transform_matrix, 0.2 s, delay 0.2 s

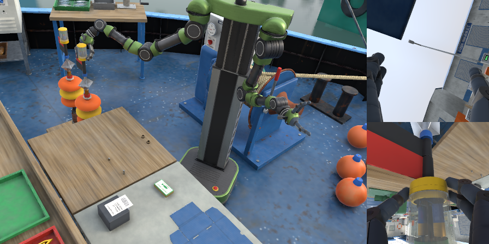R 330 -884 1156, 61 13 -78, -22 98 -1, 51, tips 0 -34 145, 12 34 146, -12 34 146. L 403 522 1298, 59 55 59, 43 40 -81, 126, tips 0 75 145, 12 -74 147, -12 -74 147. Base. Camera 1775 413 2178, -73 -28 -63, -43 90 10
right matrix: -0.761 -0.220 0.611 0.330 -0.180 0.975 0.127 -0.884 -0.624 -0.013 -0.782 1.156; gripper: 0.051; thumb: 0.000 -0.034 0.145; index: 0.012 0.034 0.146; middle: -0.012 0.034 0.146
left matrix: 0.683 0.426 0.593 0.403 -0.730 0.402 0.553 0.522 -0.002 -0.811 0.586 1.298; gripper: 0.126; thumb: 0.000 0.075 0.145; index: 0.012 -0.074 0.147; middle: -0.012 -0.074 0.147
base: 0.000 0.000 0.000

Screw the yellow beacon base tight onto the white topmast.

right matrix: -0.616 0.615 0.493 0.332 0.477 0.789 -0.387 -0.880 -0.627 -0.003 -0.779 1.157; gripper: 0.036; thumb: 0.000 -0.018 0.141; index: 0.012 0.021 0.144; middle: -0.012 0.021 0.144
left matrix: 0.683 0.428 0.592 0.402 -0.730 0.400 0.554 0.523 0.000 -0.811 0.586 1.298
